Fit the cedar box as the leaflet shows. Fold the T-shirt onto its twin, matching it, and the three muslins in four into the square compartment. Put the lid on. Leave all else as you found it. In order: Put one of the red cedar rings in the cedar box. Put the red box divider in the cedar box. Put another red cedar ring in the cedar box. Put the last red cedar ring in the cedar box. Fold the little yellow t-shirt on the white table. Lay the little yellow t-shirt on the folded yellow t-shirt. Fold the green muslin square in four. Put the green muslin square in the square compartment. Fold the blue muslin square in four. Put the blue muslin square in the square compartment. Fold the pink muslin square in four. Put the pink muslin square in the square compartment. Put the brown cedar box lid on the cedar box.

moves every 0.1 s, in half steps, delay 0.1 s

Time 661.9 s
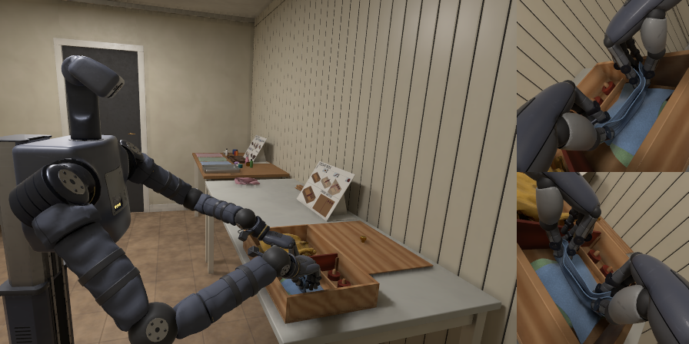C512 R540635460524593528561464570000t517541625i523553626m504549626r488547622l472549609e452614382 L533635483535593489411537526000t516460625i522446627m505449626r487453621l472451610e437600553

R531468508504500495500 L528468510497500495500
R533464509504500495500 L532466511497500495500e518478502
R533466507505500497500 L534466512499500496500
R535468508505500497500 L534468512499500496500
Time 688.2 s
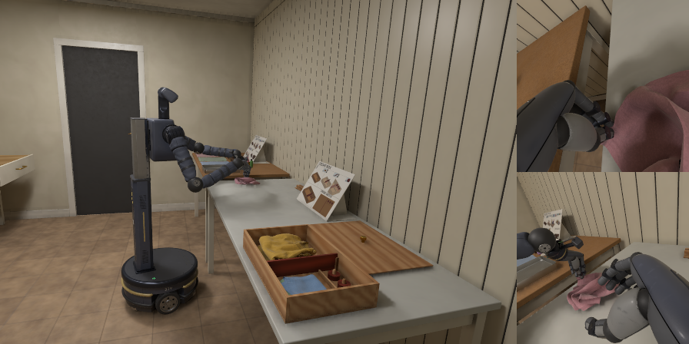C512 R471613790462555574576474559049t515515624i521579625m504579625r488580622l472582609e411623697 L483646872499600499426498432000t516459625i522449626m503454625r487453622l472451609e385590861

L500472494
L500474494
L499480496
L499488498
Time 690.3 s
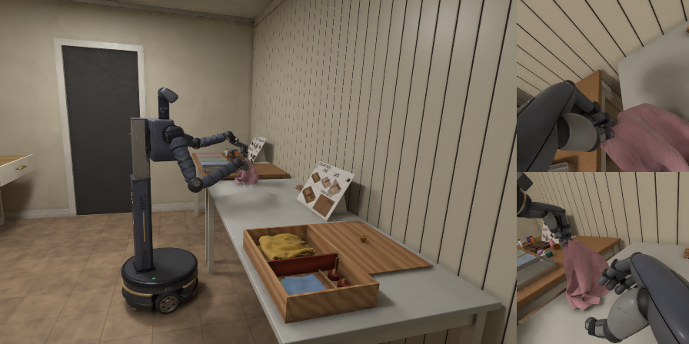C512 R471613790461555574576474559049t515515624i521579625m504579625r488580622l472582609e411623697 L479600858519598509414521454000t515459625i522449626m503453625r487453622l472451609e378581876

L481438480505512491500e491480518
L481438480503512490500e491478518
L481438480503512488500
L478440481503512488500
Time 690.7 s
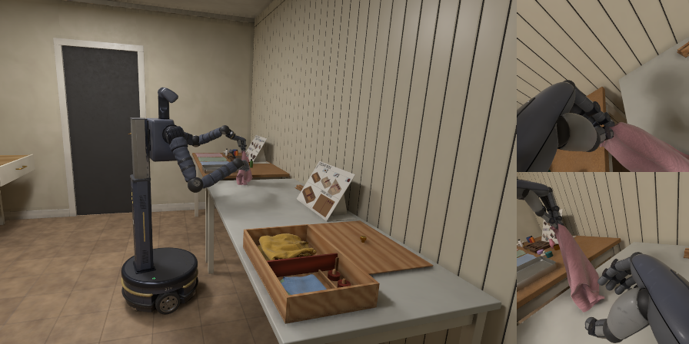C512 R471613790462555574576474559049t515515624i521579625m504579625r488580622l472582609e411623697 L475586854528596510412529463000t515459625i522449626m503453625r487453622l472451609e376577880

L479440479503512490500
L479440479503512490500
L479438479503512488500
L478440481503512488500
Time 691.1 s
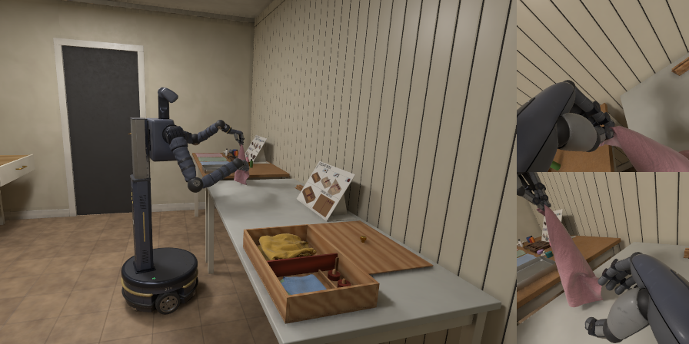C512 R471613790461555574576474559049t515515624i521579625m504579625r488580622l472582609e411623697 L471574850535593510412537471000t515459625i522449626m503453625r487453622l472451609e375575882

L478440481505512491500e494474513
L478442481505512491500
L483452485502510492500
L489470488502506494500
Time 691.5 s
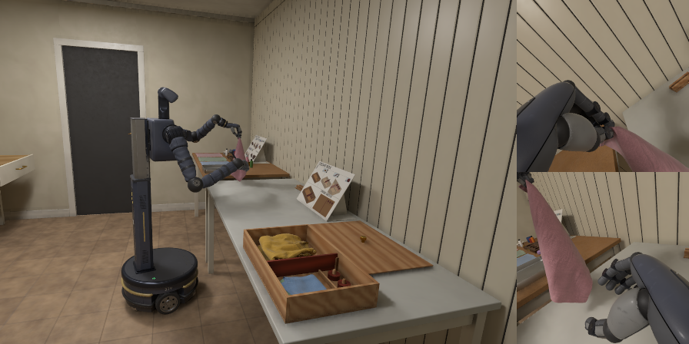C512 R471613790462555574576474559049t515515624i521579625m504579625r488580622l472582609e411623697 L466560845544589509413545482000t515459625i522450626m503453625r487453622l472451609e373569885

L495484495
hold
hold
hold
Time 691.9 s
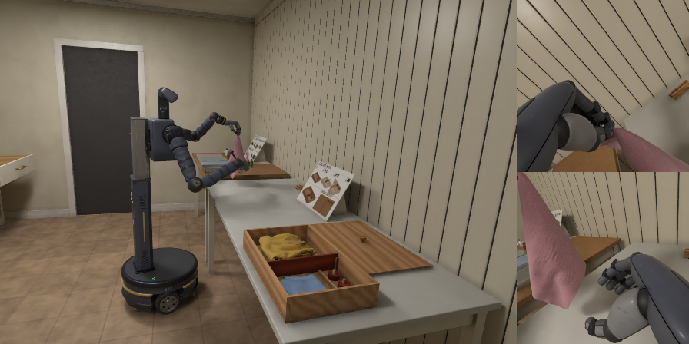C512 R471613790461555574576474559049t515515624i521579625m504579625r488580622l472582609e411623697 L465556844546588509413547483000t515459625i522450626m503453625r487453622l472451609e373568885

hold
hold
hold
hold
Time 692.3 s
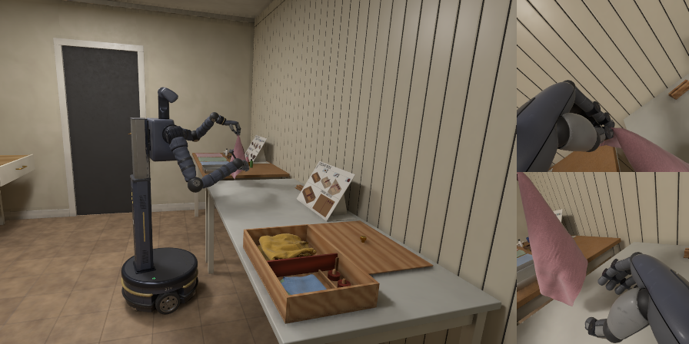C512 R471613790462555574576474559049t515515624i521579625m504579625r488580622l472582609e411623697 L465557844546588509413547483000t515459625i522450626m503453625r487453622l472451609e373568885

hold
hold
hold
hold
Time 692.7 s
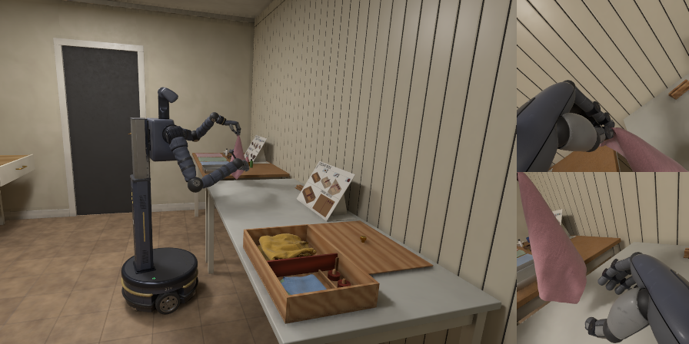C512 R471613790462555574576474559049t515515624i521579625m504579625r488580622l472582609e411623697 L465557844546588509413547483000t515459625i522450626m503453625r487453622l472451609e373568885

hold
hold
hold
hold
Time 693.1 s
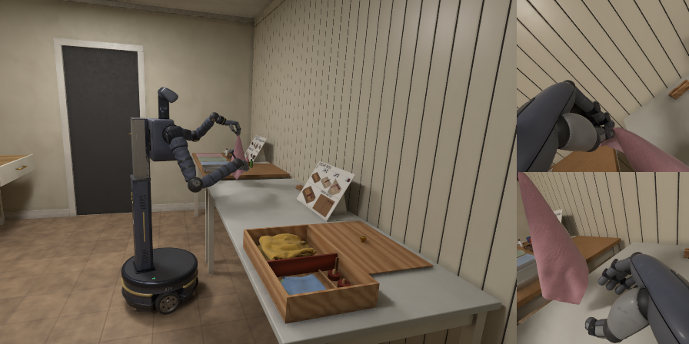C512 R471613790462555574576474559049t515515624i521579625m504579625r488580622l472582609e411623697 L465557844546588509413547483000t515459625i522450626m503453625r487453622l472451609e373568885

hold
hold
hold
hold
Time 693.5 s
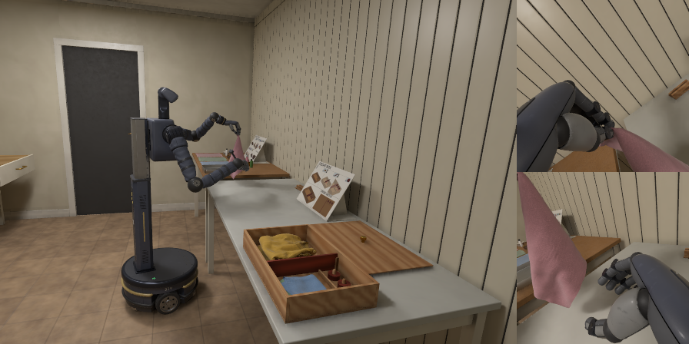C512 R471613790462555574576474559049t515515624i521579625m504579625r488580622l472582609e411623697 L465557844546588509413547483000t515459625i522450626m503453625r487453622l472451609e373568885

hold
hold
hold
hold
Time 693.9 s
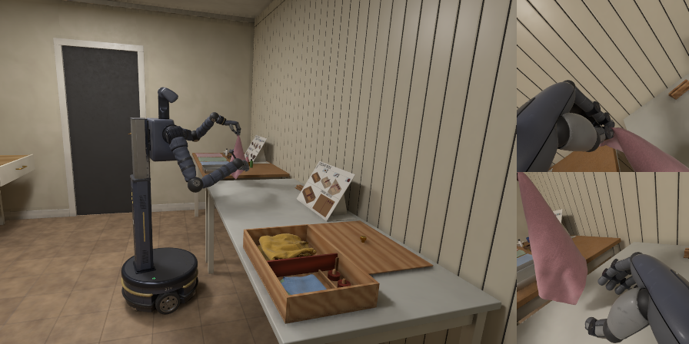C512 R471613790462555574576474559049t515515624i521579625m504579625r488580622l472582609e411623697 L465557844546588509413547483000t515459625i522450626m503453625r487453622l472451609e373568885

hold
hold
hold
hold
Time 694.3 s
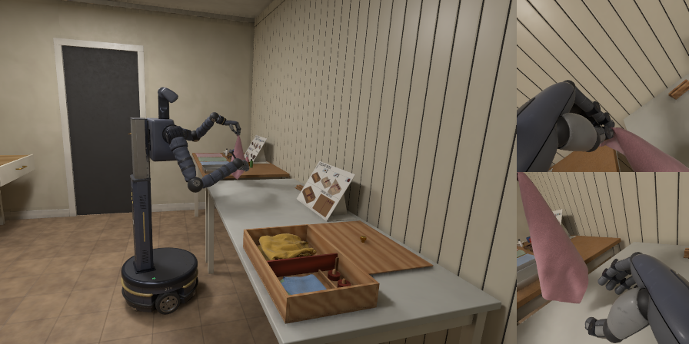C512 R471613790462555574576474559049t515515624i521579625m504579625r488580622l472582609e411623697 L465557844546588509413547483000t515459625i522450626m503453625r487453622l472451609e373568885

hold
hold
hold
hold
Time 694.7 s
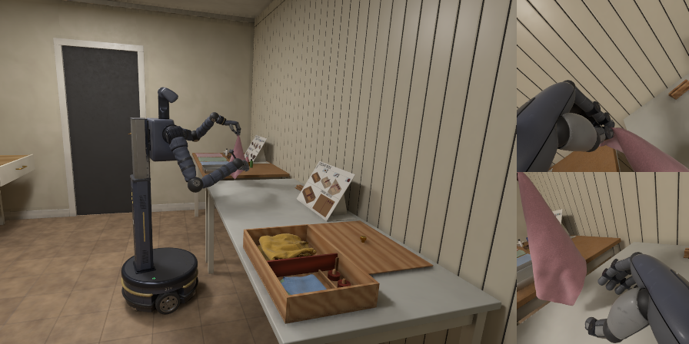C512 R471613790462555574576474559049t515515624i521579625m504579625r488580622l472582609e411623697 L465557844546588509413547483000t515459625i522450626m503453625r487453622l472451609e373568885

hold
hold
hold
hold
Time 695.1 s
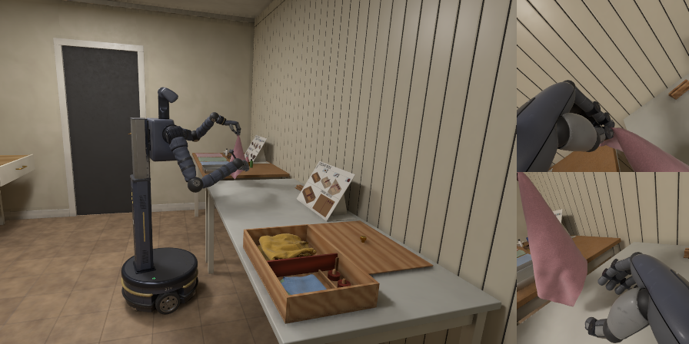C512 R471613790462555574576474559049t515515624i521579625m504579625r488580622l472582609e411623697 L465557844546588509413547483000t515459625i522450626m503453625r487453622l472451609e373568885

hold
hold
hold
hold
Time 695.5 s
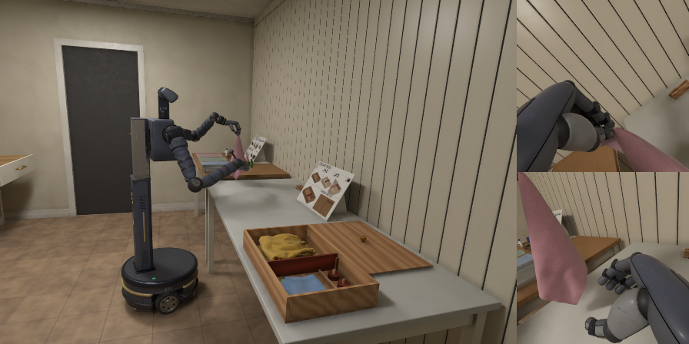C512 R471613790462555574576474559049t515515624i521579625m504579625r488580622l472582609e411623697 L465557844546588509413547483000t515459625i522450626m503453625r487453622l472451609e373568885

hold
hold
hold
hold
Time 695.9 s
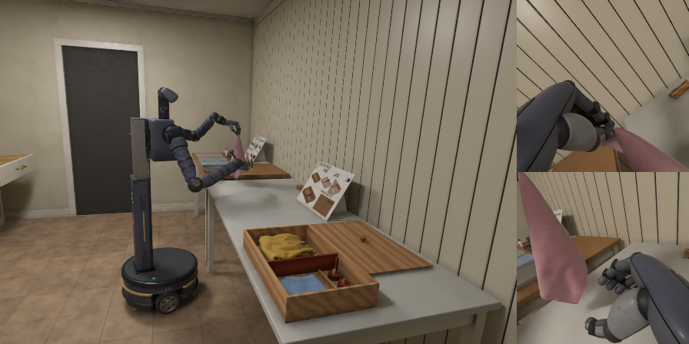C512 R471613790462555574576474559049t515515624i521579625m504579625r488580622l472582609e411623697 L465557844546588509413547483000t515459625i522450626m503453625r487453622l472451609e373568885

hold
hold
hold
hold
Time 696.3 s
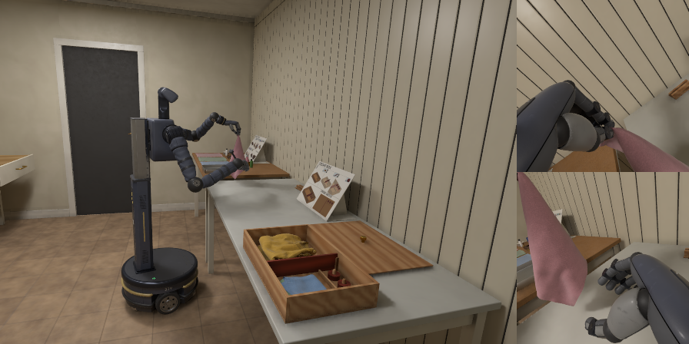C512 R471613790462555574576474559049t515515624i521579625m504579625r488580622l472582609e411623697 L465557844546588509413547483000t515459625i522450626m503453625r487453622l472451609e373568885

hold
hold
hold
hold
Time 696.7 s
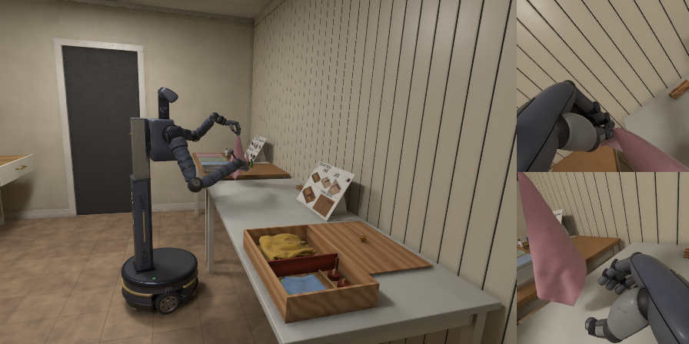C512 R471613790462555574576474559049t515515624i521579625m504579625r488580622l472582609e411623697 L465557844546588509413547483000t515459625i522450626m503453625r487453622l472451609e373568885

hold
hold
hold
hold
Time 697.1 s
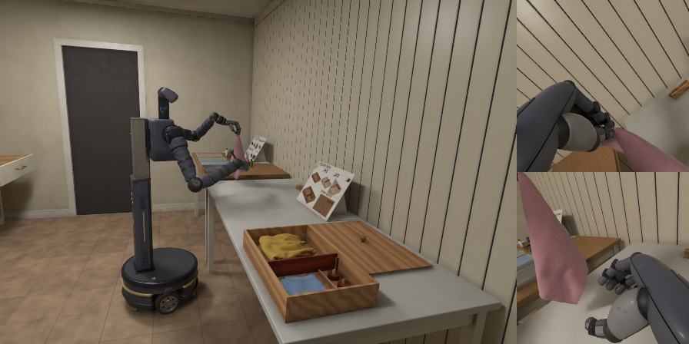C512 R471613790462555574576474559049t515515624i521579625m504579625r488580622l472582609e411623697 L465557844546588509413547483000t515459625i522450626m503453625r487453622l472451609e373568885

hold
hold
hold
hold
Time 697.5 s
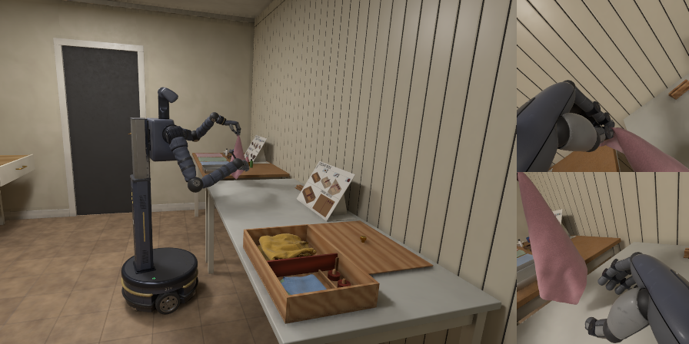C512 R471613790462555574576474559049t515515624i521579625m504579625r488580622l472582609e411623697 L465557844546588509413547483000t515459625i522450626m503453625r487453622l472451609e373568885

hold
hold
hold
hold
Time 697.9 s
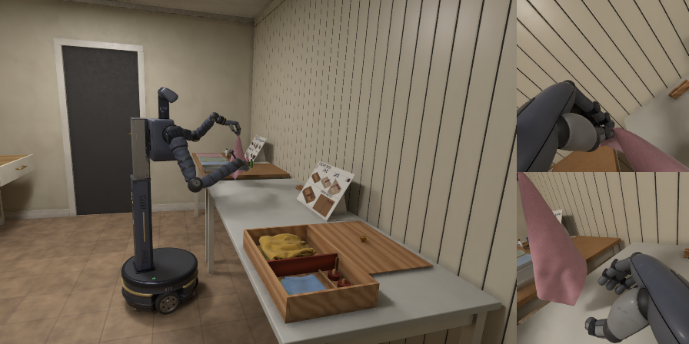C512 R471613790462555574576474559049t515515624i521579625m504579625r488580622l472582609e411623697 L465557844546588509413547483000t515459625i522450626m503453625r487453622l472451609e373568885

hold
hold
L498500499500506500500
L496498499500514500500
L492498500499520502500
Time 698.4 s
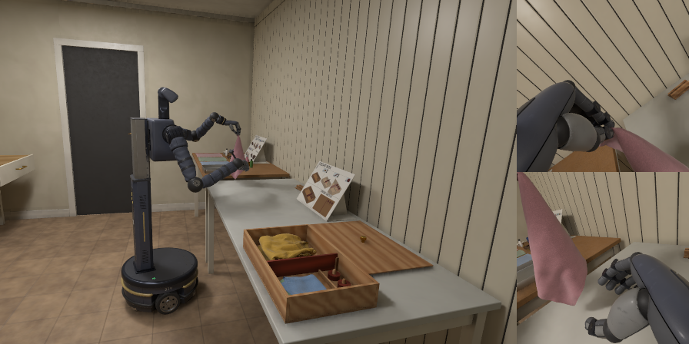C512 R471613790461555574576474559049t515515624i521579625m504579625r488580622l472582609e411623697 L465557844546588508413547486000t515459625i522450626m503453625r487453622l472451609e372569886

L489500501499524502500
L490500499500526500500
L492500500502528501500
L492498498501528502500
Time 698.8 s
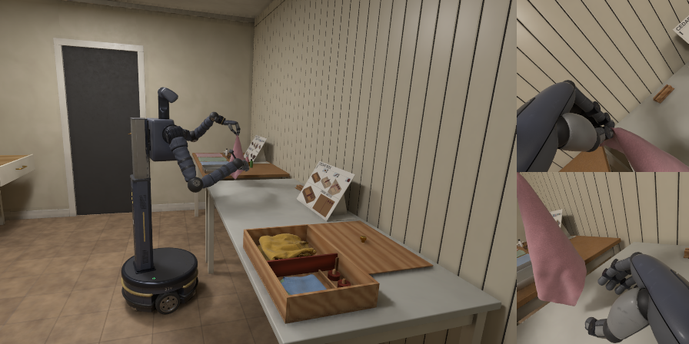C512 R471613790462555574576474559049t515515624i521579625m504579625r488580622l472582609e411623697 L463557843546589500411546503000t515459625i522450626m503453626r487453622l472451609e368570889

L492500498501526502500
L490500497499526502500
L490498499499528502500
L492498500501528502500
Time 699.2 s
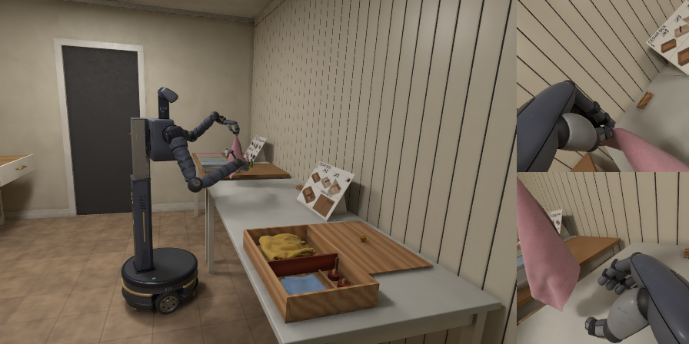C512 R471613790462555574576474559049t515515624i521579625m504579625r488580622l472582609e411623697 L461557843544590491413544521000t514459625i522450626m503453626r487453622l472451609e365570891

L492500498502526501500
L492500498500526500500
L490500497499528502500
L490500497501528502500
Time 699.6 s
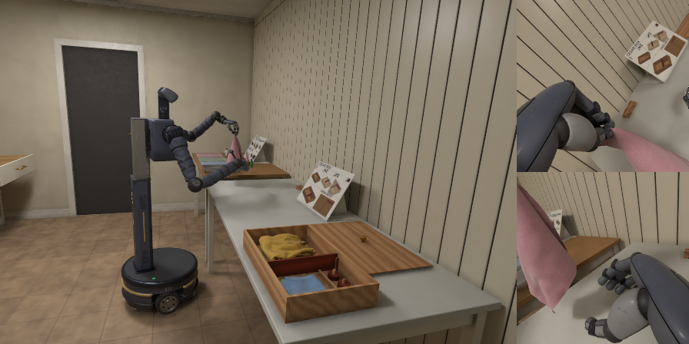C512 R471613790462555574576474559049t515515624i521579625m504579625r488580622l472582609e411623697 L460557842541590484418544537000t514458625i522450626m503453626r487453622l472451609e364570891

L492500498501526502500
L492500498501526502500
L492500498501528502500
L492498498501528502500
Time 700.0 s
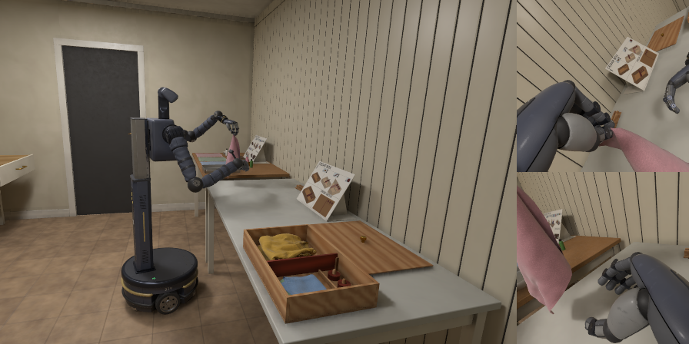C512 R471613790462555574576474559049t515515624i521579625m504579625r488580622l472582609e411623697 L458557841535591477427542554000t514458624i522450626m503453626r487453622l472451609e365570890

L492498498501526502500
L492500498499526502500
L492500498499526502500
L492500498501526502500
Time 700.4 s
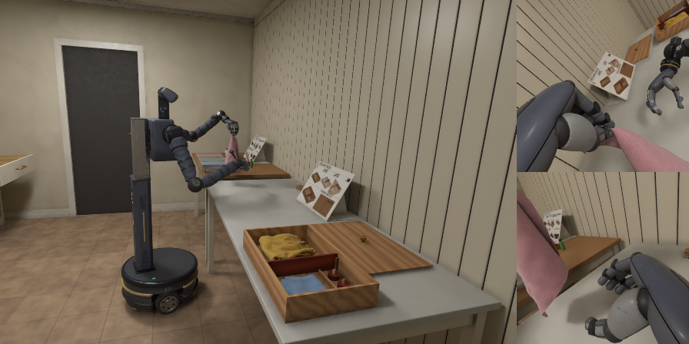C512 R471613790462555574576474559049t515515624i521579625m504579625r488580622l472582609e411623697 L455557841527591470441540570000t514458624i522450626m502452626r487453622l472451609e369570888

L492498498501528502500
L492500498501528502500
L493500496502526501500
L493500496502526501500
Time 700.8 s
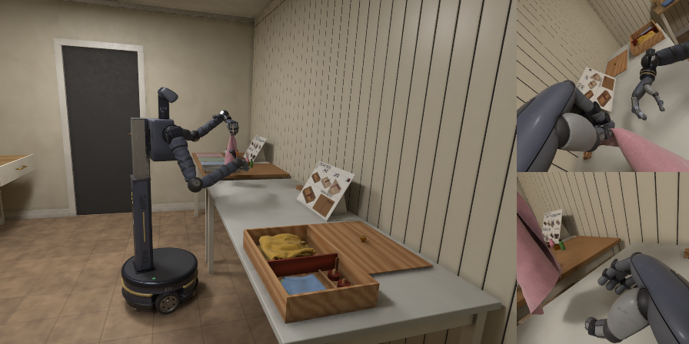C512 R471613790462555574576474559049t515515624i521579625m504579625r488580622l472582609e411623697 L454557840520592466454539580000t514458624i522450626m502452626r487453622l472451609e373568885

L492500498501526502500
L494500498501520502500
L497498497501514502500
L496498499
